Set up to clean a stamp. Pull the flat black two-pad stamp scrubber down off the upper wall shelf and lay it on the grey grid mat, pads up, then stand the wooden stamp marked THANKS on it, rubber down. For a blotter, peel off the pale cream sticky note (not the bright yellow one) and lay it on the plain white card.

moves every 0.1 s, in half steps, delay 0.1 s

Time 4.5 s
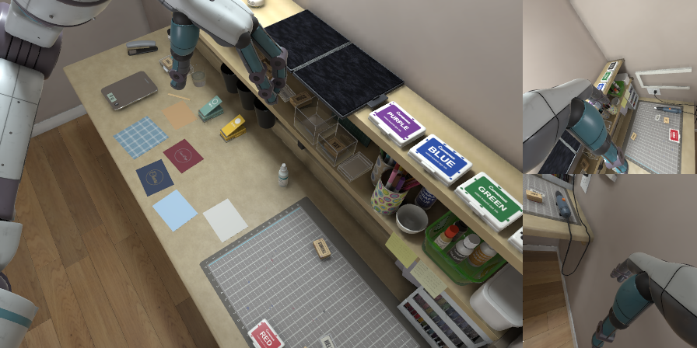C556 R440773191500600500598500482119t521486652i530630654m506630655e314760158 L484592351500600500402500518119t521513652i530370654m506370654e381608401

hold
L500506506502498496500t500497501i500503501m500504500
L499512514502496490500t500493501i500507501m500507500
L498520525503492482500t500490501i500510501m500510500
L498526534506490476500t500489500i500510500m500511500
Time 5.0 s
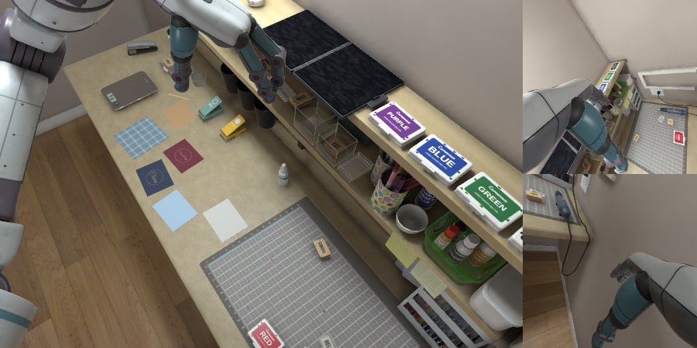C556 R440773191500600500598500482119t521486652i530630654m506630655e314760158 L484594353507600501401507515108t522506653i530378655m506377654e382616404

L500528534507490475500t500490500i500509500m500511500
L502526527506492476500t500490500i500510500m500511500
L503522519506494479500t500490500i500510500m500510500
L504520517508492482500t500489500i500510500m500511500e608616481
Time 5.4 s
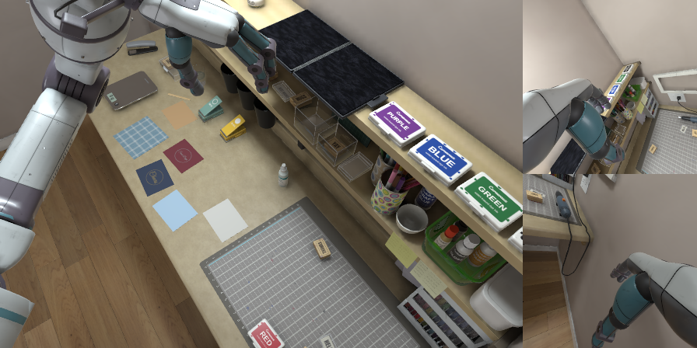C556 R440773191500600500598500482119t521486652i530630654m506630655e314760158 L485598359523597504403522510085t522495653i530389655m506389654e393637406

L503522521508490482500t500489500i500510500m500511500e580596476
L498530531509488474500t500489500i500511500m500511500e560608472
L496540541510486465500t500492500i500504500m500505500e539628469
L499546548511484461500t500498500i500504500m500504500e515634468
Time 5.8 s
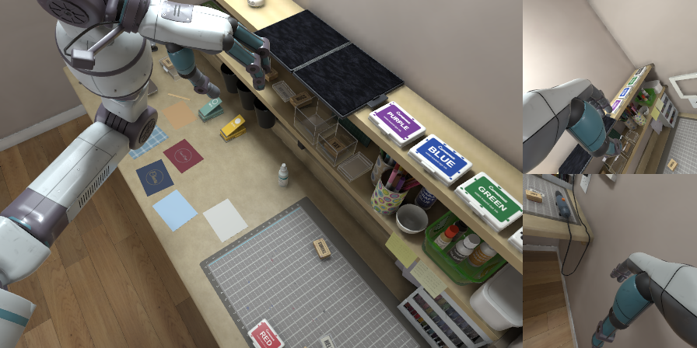C556 R440773191500600500598500482119t521486652i530630654m506630655e314760158 L486603364540591510408540505059t522482653i530403655m506403655e414663400

L501546550511482461500t500498500i500503500e497632466
L502548548513482463500i500504500e502638453
L501544547513482460500t500489499i500509499m500505499e506642437
L502548546511484461500t499500500i500501500m500501500
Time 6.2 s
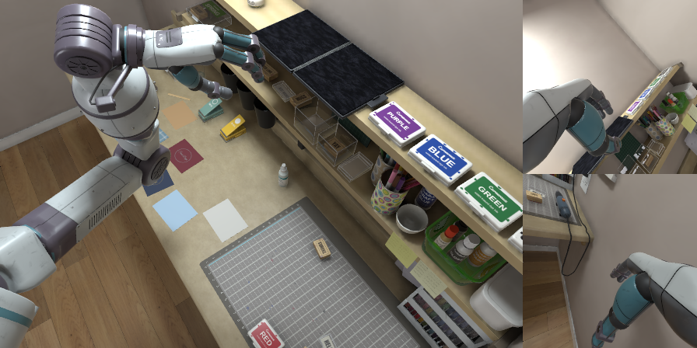C556 R440773191500600500598500482119t521486652i530630654m506630655e314760158 L487612375562575521423564498053t522479653i530406655m506406654e416691392

L502548548511484461500t500501500i500498500m500499500
L503550550511482461500
L505550549512482458500
L505550546512482458500
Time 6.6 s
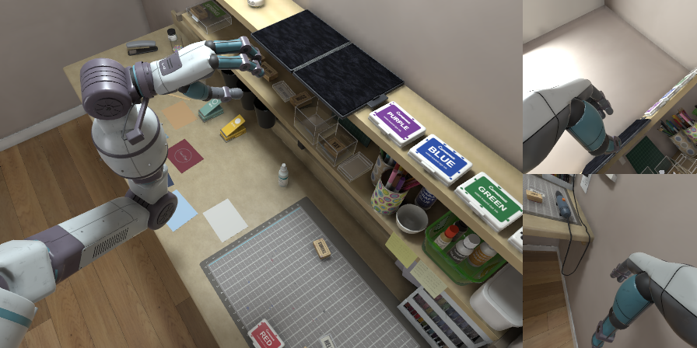C556 R440773191500600500598500482119t521486652i530630654m506630655e314760158 L489622387579550535448585495052t521478653i530406655m506406654e416727368

L508550546510482460500
L515548548509484461500
L526548549510484462500
L539548548510484465500
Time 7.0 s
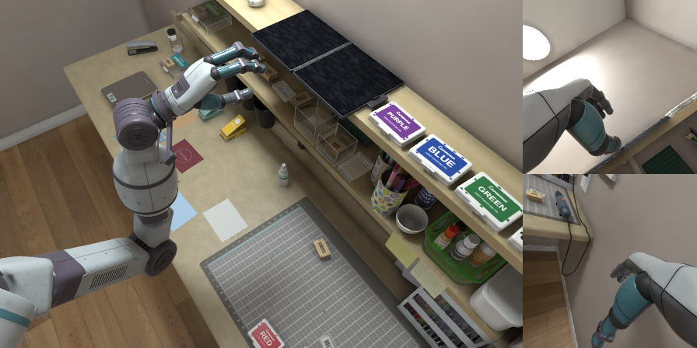C556 R440773191500600500598500482119t521486652i530630654m506630655e314760158 L491629395585528545471596495052t521478653i530406655m506405654e415744349

L551548546508486469500
L559546544508488472500
L559542541506490476500
L547534533504492480500
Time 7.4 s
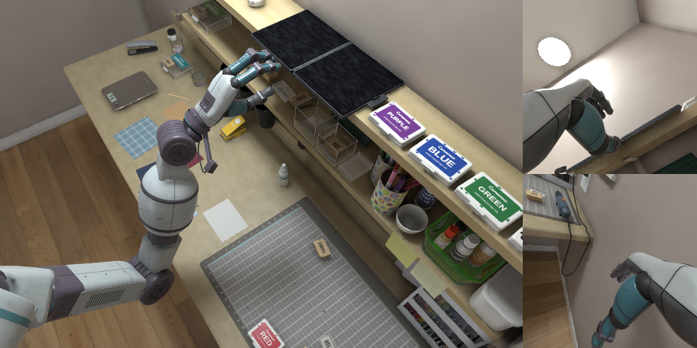C556 R440773191500600500598500482119t521486652i530630654m506630655e314760158 L502637404584508553492600498052t521478653i530406655m506405654e413753333

L531522524504494486500
L515512511502496493500
hold
L500500500
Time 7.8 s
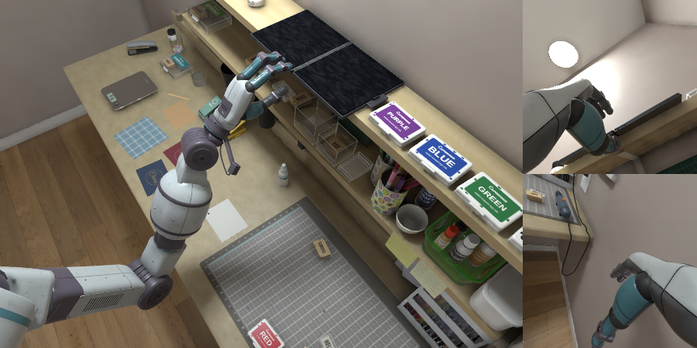C556 R440773191500600500598500482119t521486652i530630654m506630655e314760158 L507641409583500556500600500052t521478653i530406655m506405654e412755330

hold
L501502502t500498500i500503500m500502500
L505502503t500494500i500506500m500505500
L508502503t500491500i500509500m500508500
L510502505t500489500i500510500m500510500
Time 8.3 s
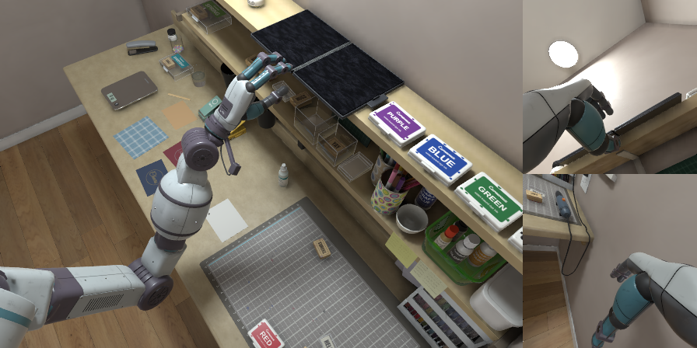C556 R440773191500600500598500482119t521486652i530630654m506630655e314760158 L508641409583500556500600500047t522476653i530409655m506408654e412755329

L511502506t500490500i500506500m500511500
L511502506t500497500i500506500m500505500
L510502505t500497500i500504500m500505500
L510502505t500501500i500502500m500501500
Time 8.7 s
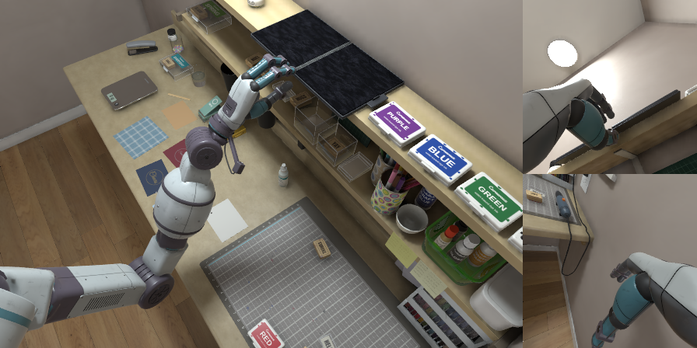C556 R440773191500600500598500482119t521486652i530630654m506630655e314760158 L510641410583500556500600500025t522465653i530418655m506419654e413754330

L510500505t500491498i500506498m500504499
L509500508t500499500i500501500m500501500
L509500508t500497499i500503499
L509500508t500503501i500498501
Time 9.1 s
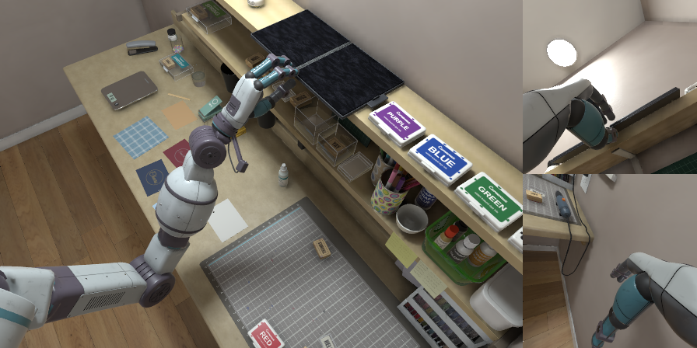C556 R440773191500600500598500482119t521486652i530630654m506630655e314760158 L512642411583500556500600500017t522460652i530424654m506422654e414753331

L511500506m500499500
L511500506t500501501
L511500506
L508500506
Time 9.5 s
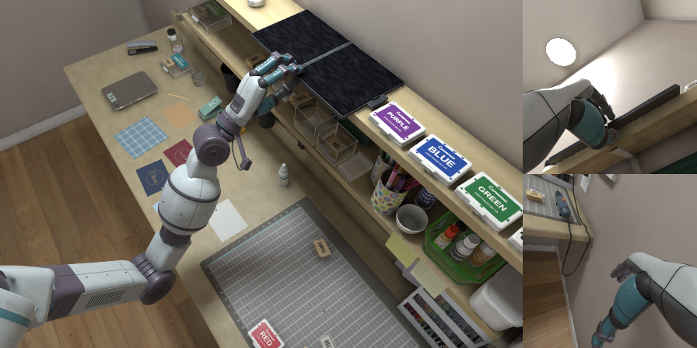C556 R440773191500600500598500482119t521486652i530630654m506630655e314760158 L514642413583500556500600500021t522463653i530422655m506421654e415752333

L508500506m500501500
L509500508
L509500508
L509500508
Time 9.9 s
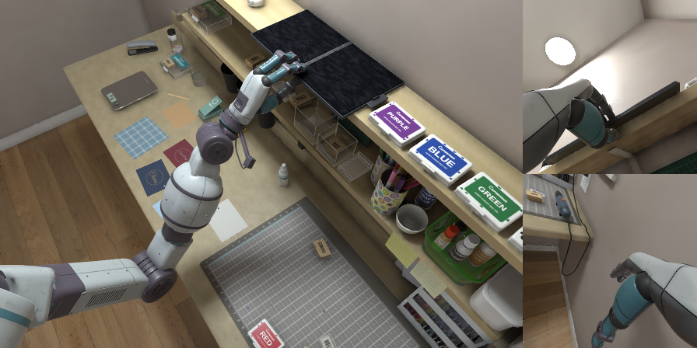C556 R440773191500600500598500482119t521486652i530630654m506630655e314760158 L516642414583500556500600500020t522462653i530422655m506422654e415752334

L509500508
L500500500
hold
hold
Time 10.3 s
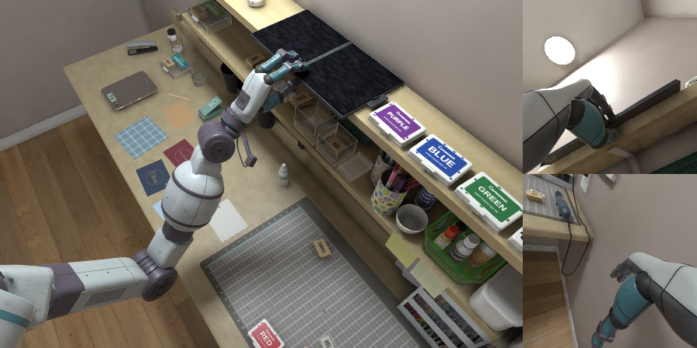C556 R440773191500600500598500482119t521486652i530630654m506630655e314760158 L517642414583500556500600500020t522463654i530422655m506422654e416751335

hold
hold
hold
L499502498t500498500i500502500m500501500
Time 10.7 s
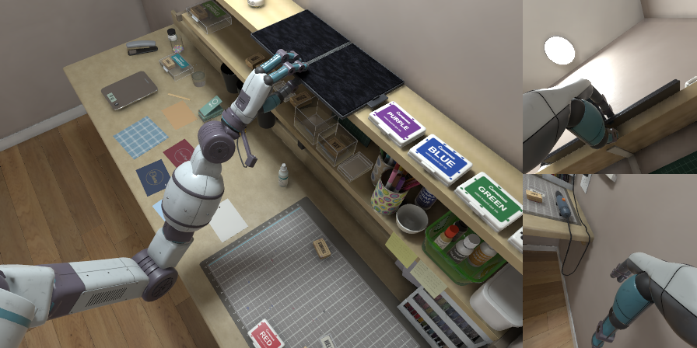C556 R440773191500600500598500482119t521486652i530630654m506630655e314760158 L517642414583500556500600500020t522462653i530422655m506422654e416751335

Lt500494500i500506500m500504500
L499502498m500505500
Lt499495500i500506500m500505500
Lt499495500i500500499m499500500
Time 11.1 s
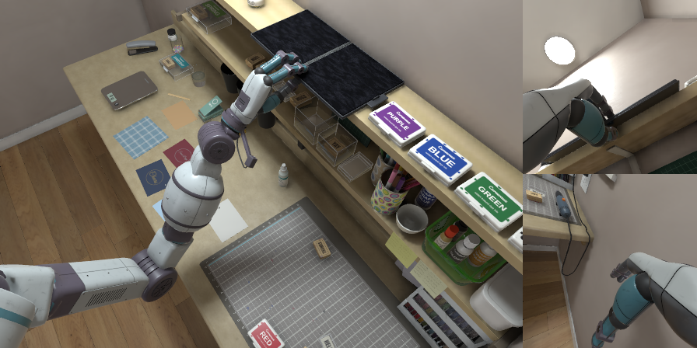C556 R440773191500600500598500482119t521486652i530630654m506630655e314760158 L517642414583500556500600500012t522458654i530426655m506425654e415751334

Lt500495500i500500499m500499500
Lt500497499
Lt501489496i500512497m501506498
Lt503478491i499521493m501511496
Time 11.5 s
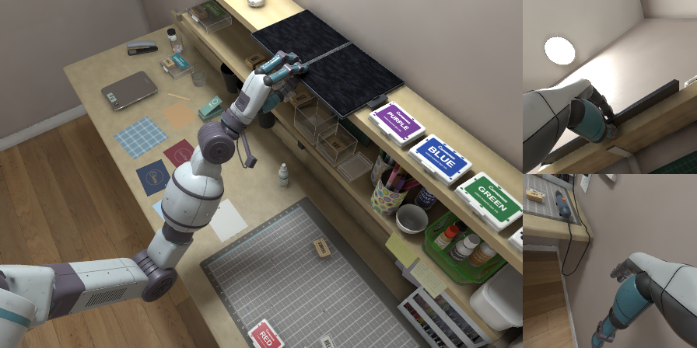C556 R440773191500600500598500482119t521486652i530630654m506630655e314760158 L517642414583500556500600500008t521453653i530425655m506424655e415752334

Lt504468486i499527490m501514494
Li499525490
hold
Lt504468485
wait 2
L499482498502500499500
L497462497503500497500
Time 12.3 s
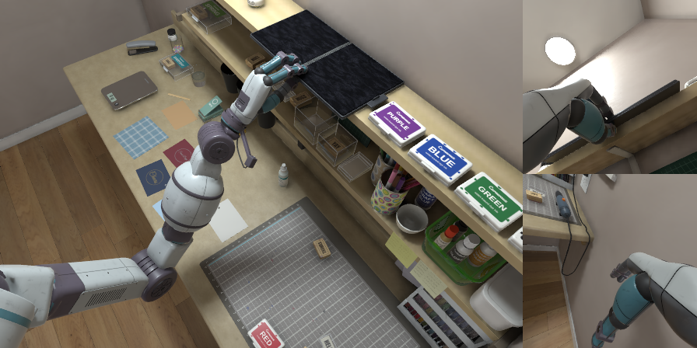C556 R440773191500600500598500482119t521486652i530630654m506630655e314760158 L516642414583500556500600500004t521452653i529428655m507427654e415751334

L493442495505498493500
L494434490505498493500
L496434477505500493500
L499440459505500493500
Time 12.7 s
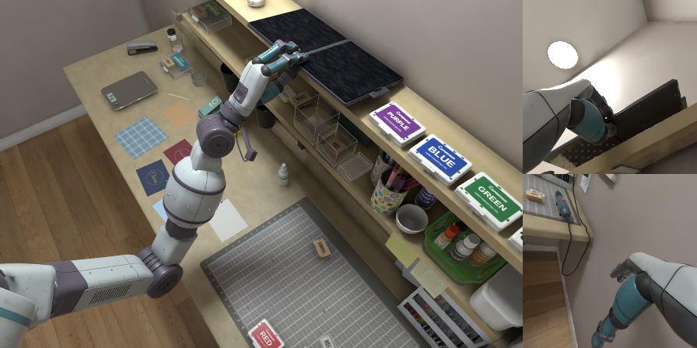C556 R440773191500600500598500482119t521486652i530630654m506630655e314760158 L516632413582496556503600502004t522452652i529427655m507427655e421748336

L504460431
L508476406502500499500
L513488386500500503500e558506389
L513492378498500504500t504470487i499525489
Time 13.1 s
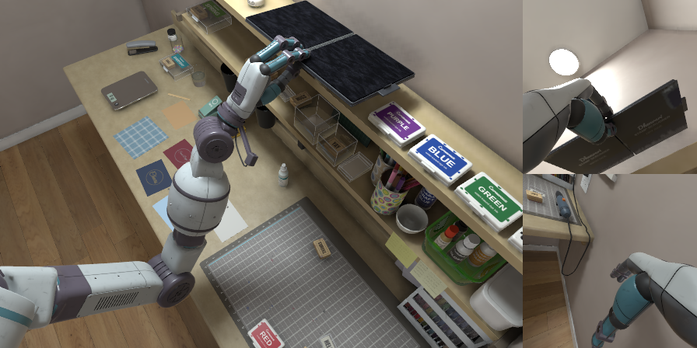C556 R440773191500600500598500482119t521486652i530630654m506630655e314760158 L516623400582493556506600504004t522452652i529427655m507427655e431747327

L512494373
L512496376497500503500
L512494379497500503500i505527488
L512494376498500504500
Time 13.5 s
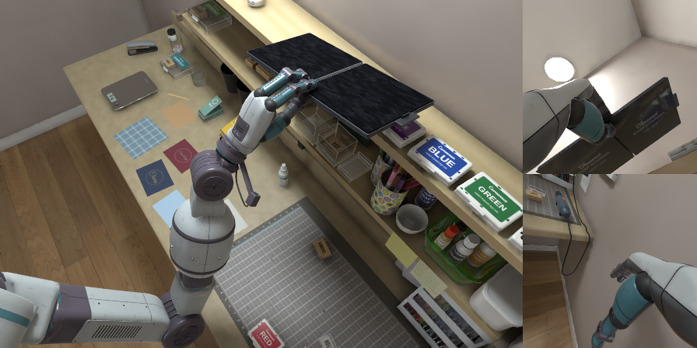C556 R440773191500600500598500482119t521486652i530630654m506630655e314760158 L518622375582497557503600502004t519452652i524427655m507429654e441747300

L513498375498500504500e505494387
L513500375498500504500e486506417
L513518380497502505500i499525489e460522445
L509540391495502507500e438534459
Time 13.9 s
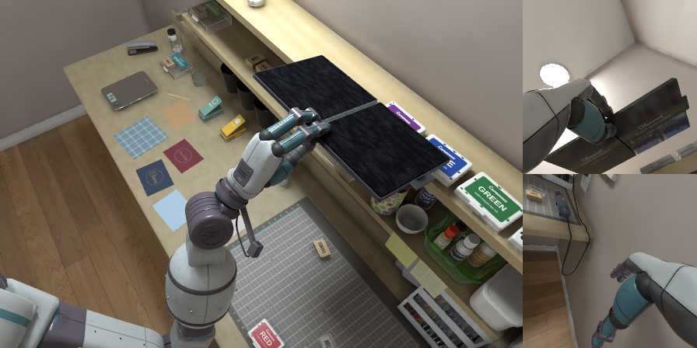C556 R440773191500600500598500482119t521486652i530630654m506630655e314761158 L520621349582501557500600500004t521452652i530428655m507427655e442745276

L507572417495502507500e415550478
L506596442494500508500e398560504
L505616472495500510500i504527488e387564531
L499618493495500510500e383558548
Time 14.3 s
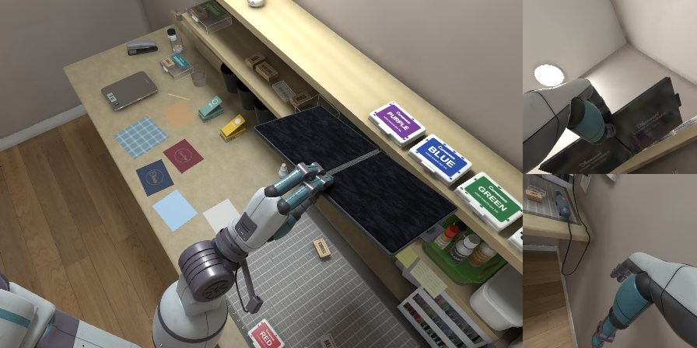C556 R440773191500600500598501482119t521486652i530630654m506630655e314761158 L522635331582508557494600495004t520452652i525427655m507428654e426755269

L498626504495502510500e381552555
L497622505494502508500e385542557
L497622505494500508500e387534558
L492620507494500508500e389524561
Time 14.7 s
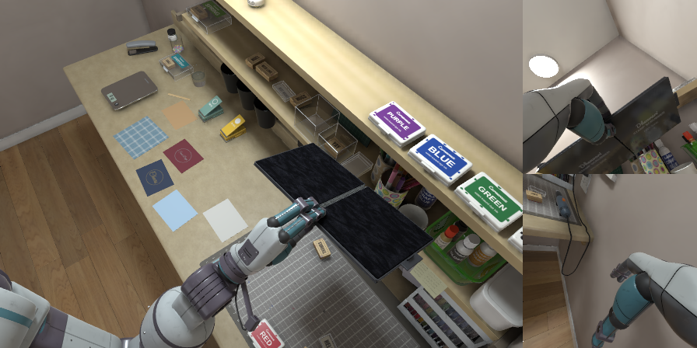C556 R440773191500600500598500482119t521486652i530630654m506630655e314761158 L521661330581516556487599491004t520452652i524427655m507429654e402765279

L487622509495500510500e389518567
L482622513494500511500i505528488m500509496e389510577
L475618514492500509500e391502594
L471614515494500508500e393490611
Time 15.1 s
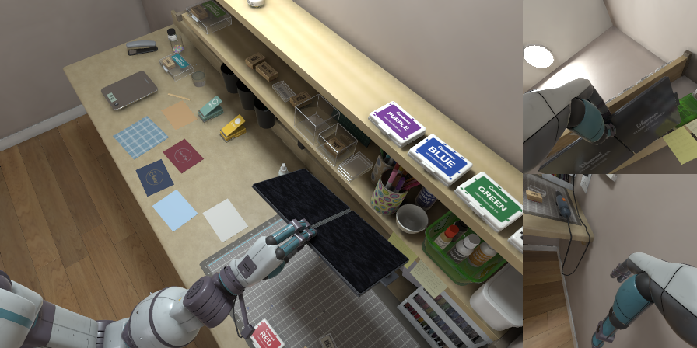C556 R440773191500600500598500482119t521486652i530630654m506630655e314760158 L518686332580523555481597487004t520452652i524427655m506429654e379769293

L466618516495500510500e393478630
L462610520494500508500e401466630
L457614521492500509500e408468583
L456610519494500511500e415480524
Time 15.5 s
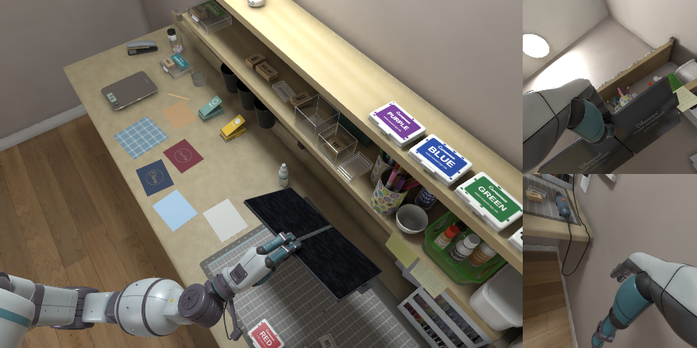C556 R440773191500600500598500482119t521486652i530630654m506630655e314760158 L511710335579530554475595483004t520452652i524427655m506429654e358765318

L463604516495500510500e428488491
L472594511495500507500e447486506
L482582510t505470487i505529487m500509496e465486514
L489576509498498504500e475490514
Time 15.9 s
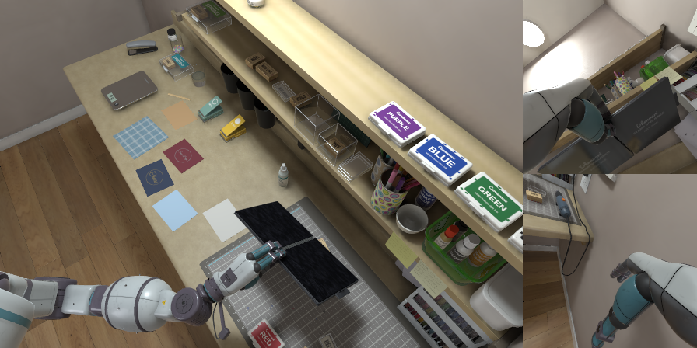C556 R440773191500600500598500482119t521486652i530630654m506630655e314760158 L504732338577537552469593479004t520452652i524427655m506429654e342761322

L494570505498500504500e486490520
L496570501498500504500i502527488e492492518
L498570501e495496507
L501568502498500501500e500500497
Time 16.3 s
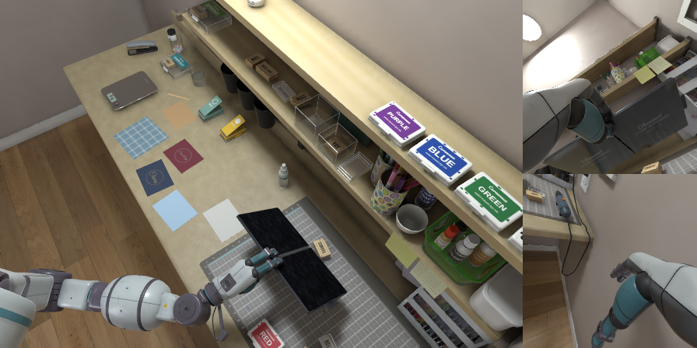C556 R440773191500600500598500482119t521486652i530630654m506630655e314761158 L502750340576540552467592477004t519452652i524427655m506428654e339759326

L500564500498500504500i505529487e500500497
L496560498497500505500e497500497
L492544494495500507500
L488536492492500509500i501526488
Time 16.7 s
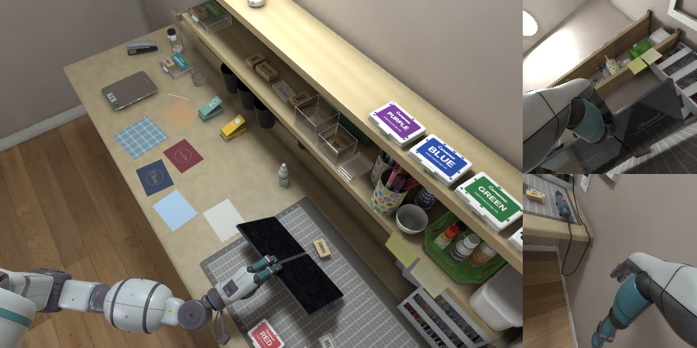C556 R440773191500600500598500482119t521486652i530630654m506630655e314760158 L502761340575543551465590476004t520452652i527428655m506428654e338759326

L487526491494500511500
L485524489494500511500t502469486i496521491
L487526488494500511500t498466485i489508497
L488526492492500512500t500464484i491509496e492494509
